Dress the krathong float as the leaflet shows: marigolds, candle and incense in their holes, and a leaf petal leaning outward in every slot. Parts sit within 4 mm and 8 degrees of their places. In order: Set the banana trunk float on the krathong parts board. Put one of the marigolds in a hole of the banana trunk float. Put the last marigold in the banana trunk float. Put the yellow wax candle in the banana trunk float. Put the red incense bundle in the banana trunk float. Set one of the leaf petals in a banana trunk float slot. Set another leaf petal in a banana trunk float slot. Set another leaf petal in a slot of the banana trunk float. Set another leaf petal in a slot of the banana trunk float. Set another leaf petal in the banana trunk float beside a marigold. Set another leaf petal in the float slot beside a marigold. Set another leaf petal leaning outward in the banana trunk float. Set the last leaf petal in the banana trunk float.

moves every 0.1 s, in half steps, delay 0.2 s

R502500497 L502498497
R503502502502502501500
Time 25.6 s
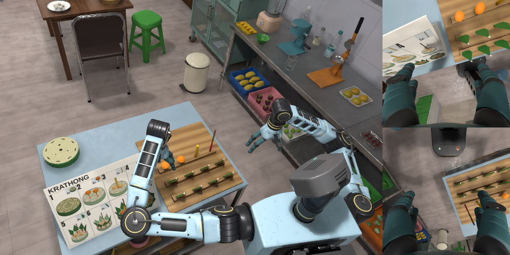C549 R604735433500600500401500483112t519434631i519566631m481566631r481434631e673713426 L492746407500600500599500516112t519566631i519434631m481434631r481566631e483721338

R504508518509514504500
R507522548524532511500e531494496
R514536585541552518500e553492492
R526544622560568530500e579488484
R541544651572576544500e601492476
R562536664584574558500e622492461
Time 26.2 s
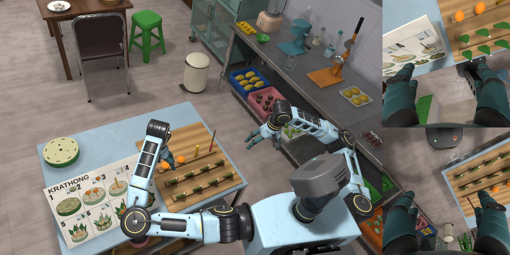C549 R604739442495599515400495502112t519434631i519566631m481566631r481434631e680712425 L492746407500600500599500516112t519566631i519434631m481434631r481566631e483721338

R575524654587562570500e632496447
R580516620583542580500e640504430
R574512568568514583500e640512413
R565504524556480569500e637522398
R559498492547454548500e624530388
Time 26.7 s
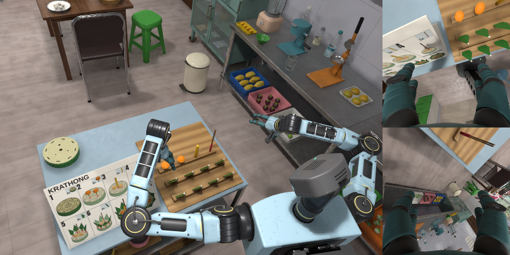C549 R616745475476567570423443528112t519434631i519566631m481566631r481434631e706711414 L492746407500600500599500516112t519566631i519434631m481434631r481566631e483721338

R557494468546442525500
R554494451545442514500
R551498438541446506500 L501500498
R542500434535454504500
R533502440527462500500
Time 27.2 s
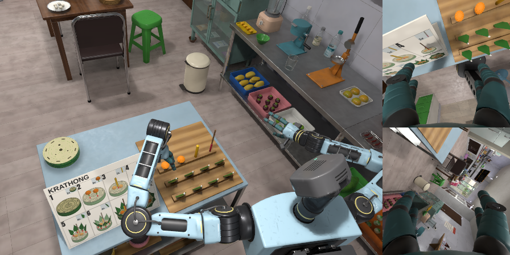C549 R627744472439531573441421484112t519434631i519566631m481566631r481434631e728718391 L493746407500600500599500516112t519566631i519434631m481434631r481566631e483722338

R523502452520474500500
R513502470
R506502485506492499500
R502500494
hold
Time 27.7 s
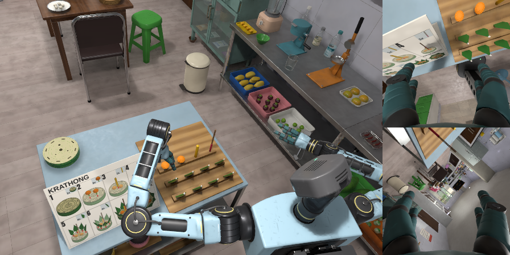C549 R632744462424519562448425460112t519434631i519566631m481566631r481434631e733721380 L493746407500600500599500516112t519566631i519434631m481434631r481566631e483722338

hold
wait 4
R501498496
hold
hold
hold
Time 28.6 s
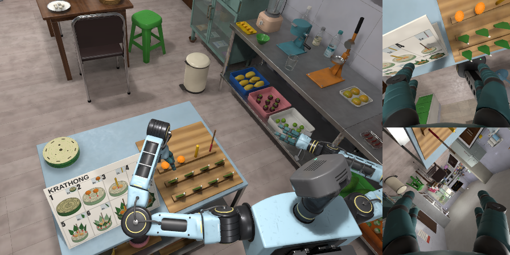C549 R632744462424519562448425459112t519434631i519566631m481566631r481434631e733721380 L493746407500600500599500516112t519566631i519434631m481434631r481566631e483722338

hold
R500496500502498501500
R498488503510494497500
R492472511525484494500
R486458519544470485500
R479448522561454476500e486492539 Le502502504
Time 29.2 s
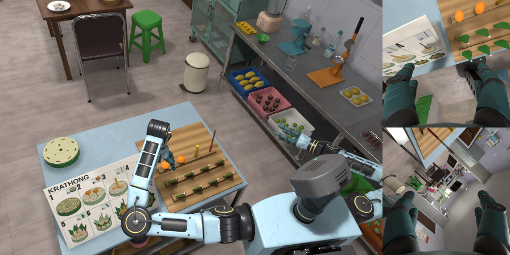C549 R632742462422517560448428454112t519434631i519566631m481566631r481434631e732720381 L493746407500600500599500516112t519566631i519434631m481434631r481566631e483722338

R478452519574440461500e478490549 Le502502504
R485474516581430446500e472494557 Le502502504
R504504518581422428500e468492563 Le502502504
R532538527573422412500e461492568 Le502502504
R570566540561428398500e456492572
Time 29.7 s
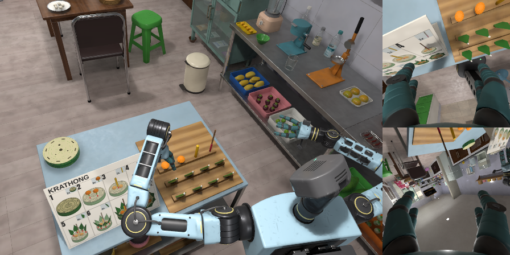C549 R628735466407519531465478409112t519434631i519566631m481566631r481434631e728718390 L493746407500600500599500516112t519566631i519434631m481434631r481566631e483722338

R612580554544438388500e452488567
R646580562526452385500e450490563
R670566560510468387500e449494562
R674546548495484396500e452494551
R662528531487494410500e455496546
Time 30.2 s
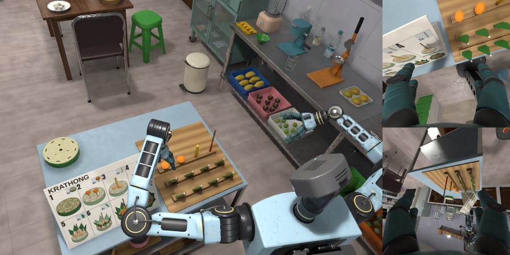C549 R650751476435576507511518402112t519434631i519566631m481566631r481434631e719717403 L493746407500600500599500516112t519566631i519434631m481434631r481566631e483721338

R635512514482502427500e462496534
R600502503485504446500e470498530
R561500498488504466500
R530498497
hold
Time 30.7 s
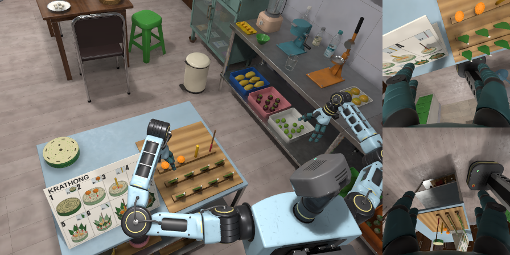C549 R678755481478598498517501401112t519434631i519566631m481566631r481434631e712716410 L493746407500600500599500516112t519566631i519434631m481434631r481566631e483721337

hold
hold
hold
B501496504
B502491509
B504484515
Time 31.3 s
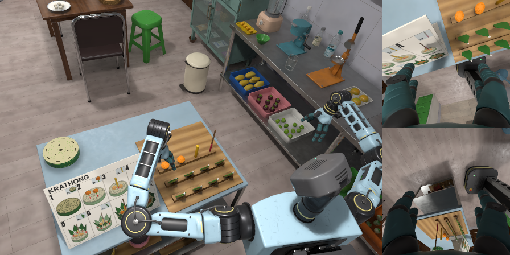C549 R679755481481598497517500401112t519434631i519566631m481566631r481434631e712716411 L493746407500600500599500517112t519566631i519434631m481434631r481566631e483721337

B506478520
B508472527
B509467532
B511461537
B512456542
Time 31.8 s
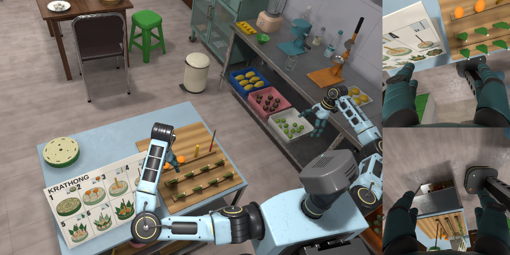C549 R678755491481598495525500403112t519434631i519566631m481566631r481434631e716716424 L498746403500600500597500524112t519566631i519434631m481434631r481566631e494721332

B514451547
B516447552
B517443556
B518439559
B519436562
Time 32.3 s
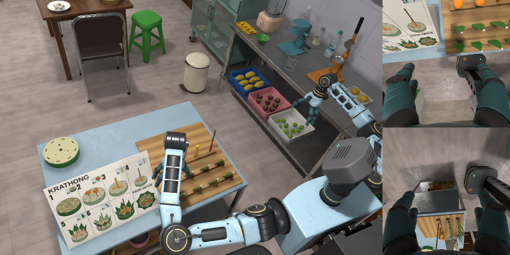C549 R673755512483598492541500409112t519434631i519566631m481566631r481434631e722716453 L511746394500600500591500541112t519566631i519434631m481434631r481566631e519721324

B521433565
B522430568
R502500499 B523428570
B523427571
B523426572
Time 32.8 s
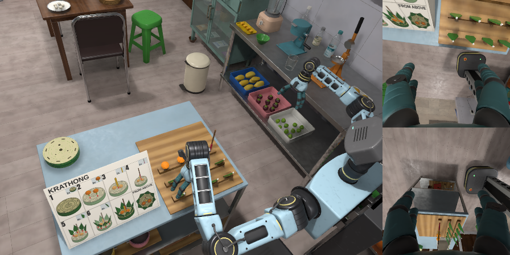C549 R660755539485598488561500421112t519434631i519566631m481566631r481434631e722716493 L530746387500600500579500561112t519566631i519434631m481434631r481566631e554721321

B523425573
B524425573
B524426572
B523427571
B522428570
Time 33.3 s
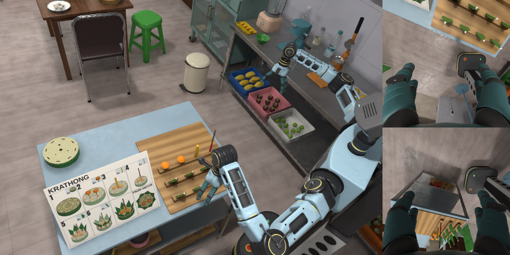C549 R640755565488598485579500439112t519434631i519566631m481566631r481434631e711716536 L553746385500600500561500579112t519566631i519434631m481434631r481566631e593721327

B521430568
B521433566
B520435563
B519438560
B517442556
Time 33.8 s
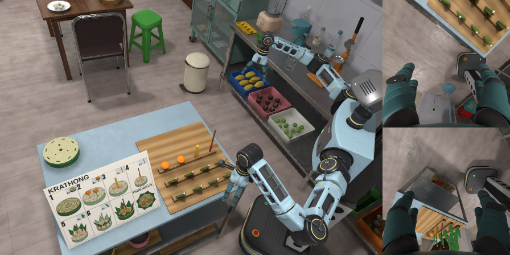C549 R615755583492598482592500460112t519434631i519566631m481566631r481434631e691716572 L574746387500600500541500591112t519566631i519434631m481434631r481566631e626721340

B516447551
B514452547
B513456543
B511461538
B509466532
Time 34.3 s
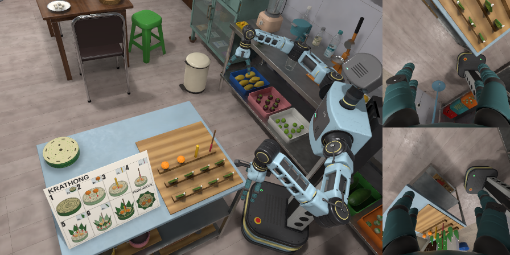C549 R594755593496598481597500477112t519434631i519566631m481566631r481434631e671716595 L589746393500600500524500597112t519566631i519434631m481434631r481566631e649721356

B507472526
B506478521
B504484516
B502490510
hold
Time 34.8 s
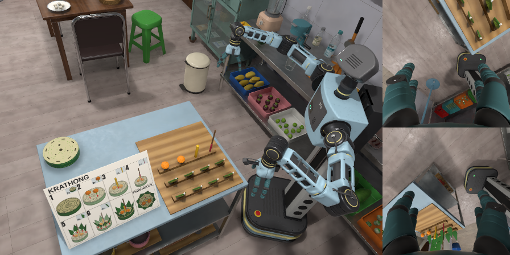C549 R583755597497598481599500486112t519434631i519566631m481566631r481434631e660716606 L596746397500600500515500599112t519566631i519434631m481434631r481566631e659720365

B502497501
B504494502
B507488505
B509483507
B512479508
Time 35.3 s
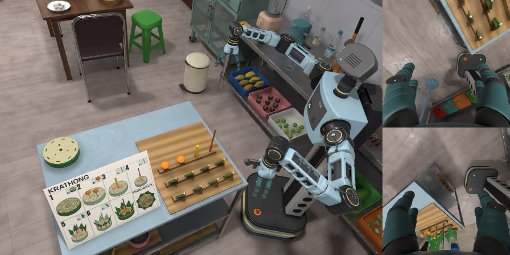C549 R581754597498598481599500487112t519434631i519566631m481566631r481434631e657716609 L596746397500600500513500599112t519566631i519434631m481434631r481566631e660721368

B514474509
B517470511
B520465514
B522461516
B524457517
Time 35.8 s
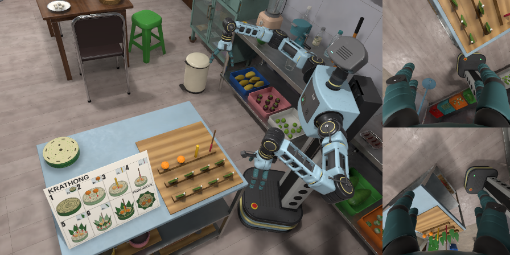C549 R571755608498598481600500491112t519434631i519566631m481566631r481434631e646716621 L593746409500600500510500600112t519566631i519434631m481434631r481566631e658721381

B526454518
B529450519
B530447520
B532444522
B534442523
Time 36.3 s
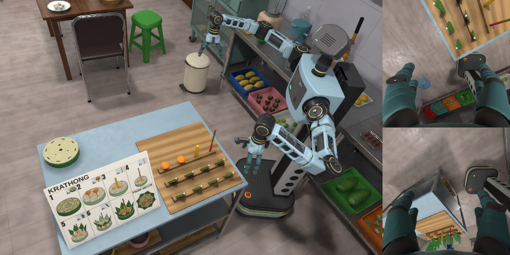C549 R552755624500598481600500498112t519434631i519566631m481566631r481434631e627716643 L588746427500600500503500600112t519566631i519434631m481434631r481566631e654721404

B535439524
B536437524
B537435525
B539433526
B539432527
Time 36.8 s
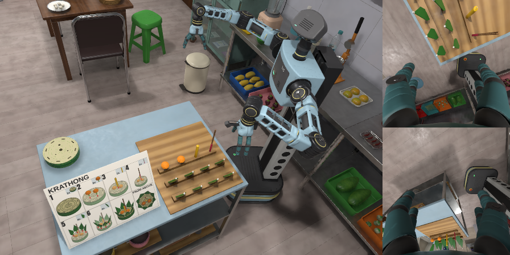C549 R527755644501598481600500506112t519434631i519566631m481566631r481434631e600716669 L579746451500600500495500600112t519566631i519434631m481434631r481566631e648721434

B540432527
B540432527
B540431527
B539431527
B539432526
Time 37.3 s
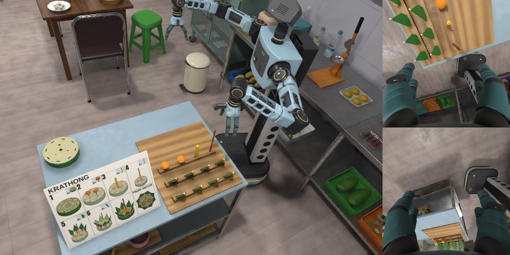C549 R496755663503598481599500516112t519434631i519566631m481566631r481434631e567716695 L567746476500600500485500599112t519566631i519434631m481434631r481566631e637721465

B539433526
B538434526
B537435525
B536437524
B535440523
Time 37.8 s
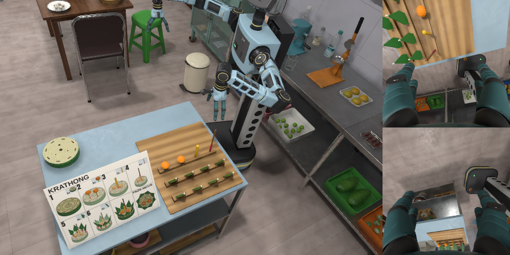C549 R465755680505598481597500525112t519434631i519566631m481566631r481434631e533716718 L553746500500600500476500597112t519566631i519434631m481434631r481566631e624721495

B533442523
B532445522
B530448521
B528451519
B526454517
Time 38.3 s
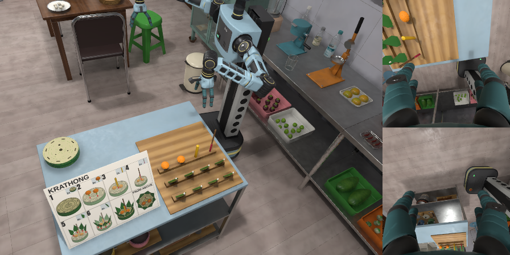C549 R438755691507598482595500532112t519434631i519566631m481566631r481434631e502716734 L540746519500600500468500595112t519566631i519434631m481434631r481566631e610720520

B524458516
B521462515
B519466513
B516471511
B514476509
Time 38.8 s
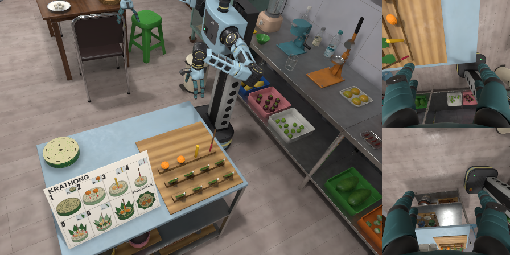C549 R417755698508598482593500538112t519434631i519566631m481566631r481434631e479716745 L529746532500600500463500593112t519566631i519434631m481434631r481566631e600720537

B511480508
B509484506
B506489504
B503494502
B502498502
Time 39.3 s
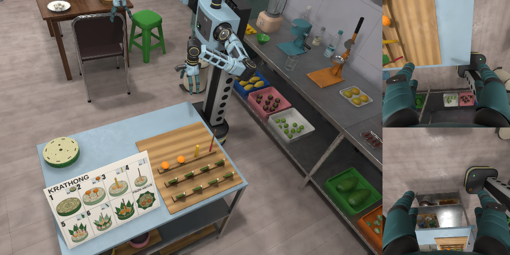C549 R408755701508598482592500540112t519434631i519566631m481566631r481434631e468716749 L523746538500600500461500592112t519566631i519434631m481434631r481566631e594720544

B504498505
B509495509
B515491514
B520488519
B525485525
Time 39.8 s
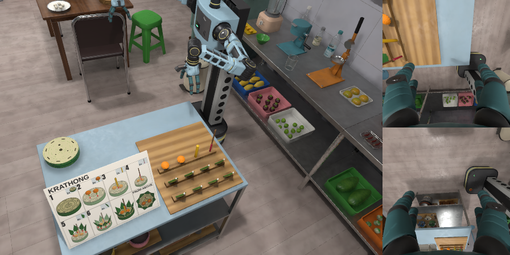C549 R404754697508598483591500542112t519434631i519566631m481566631r481434631e462716747 L524746537500600500458500591112t519566631i519434631m481434631r481566631e593721546

B530482530
B535479534
B539477538
B543475542
B547473546
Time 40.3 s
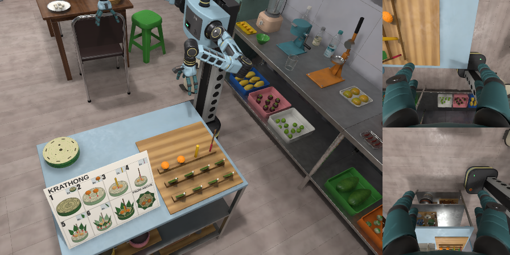C549 R383755681510598484586500552112t519434631i519566631m481566631r481434631e436716737 L520746535500600500449500586112t519566631i519434631m481434631r481566631e588721551

B551471549
B554470552
B557468555
B560467558
B562465560
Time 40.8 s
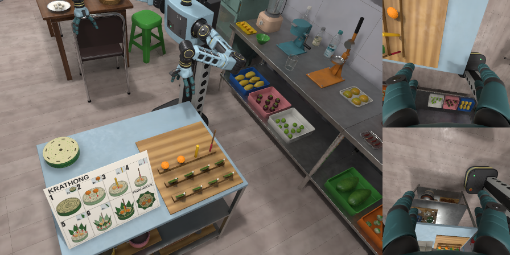C549 R354755650513598486575500566112t519434631i519566631m481566631r481434631e397716714 L514746530500600500434500575112t519566631i519434631m481434631r481566631e579721558

B564465561
B565464562
B566464563
B567463564
B567463564
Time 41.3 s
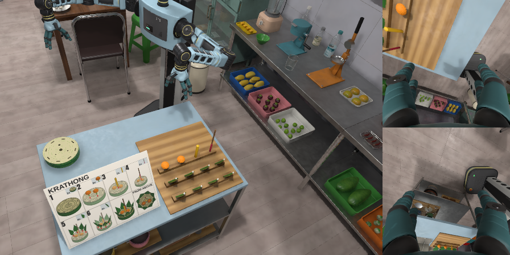C549 R327755605516598489559500581112t519434631i519566631m481566631r481434631e354716677 L509746523500600500419500559112t519566631i519434631m481434631r481566631e566721565

B566464564
B565464563
B564465561
B562465559
B560467558
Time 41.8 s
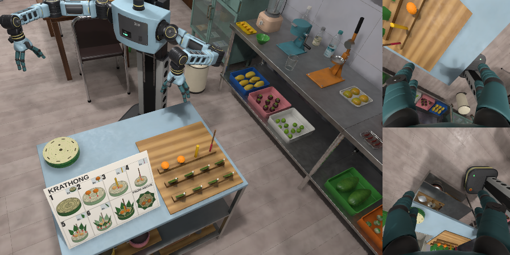C549 R309755554518598493539500592112t519434631i519566631m481566631r481434631e320716631 L506746515500600500408500540112t519566631i519434631m481434631r481566631e552721568

B557468556
B554470552
B551471549
B547473546
B543475542
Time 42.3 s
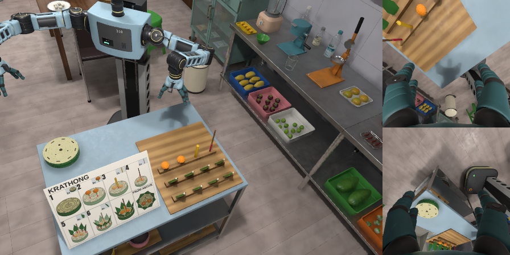C549 R304755508519598496521500598112t519434631i519566631m481566631r481434631e300716585 L504746507500600500402500521112t519566631i519434631m481434631r481566631e540720569

B539478537
B534480533
B529482529
B525485525
B520488520
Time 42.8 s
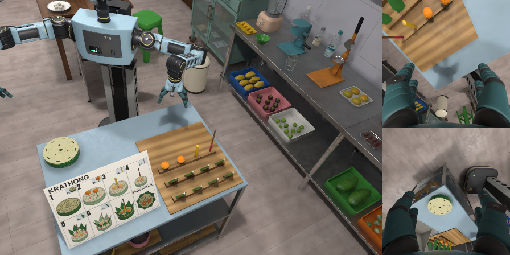C549 R306755477519598499508500600112t519434631i519566631m481566631r481434631e291716553 L504746502500600500400500508112t519566631i519434631m481434631r481566631e531720568

B515491514
B509494509
hold
hold
hold
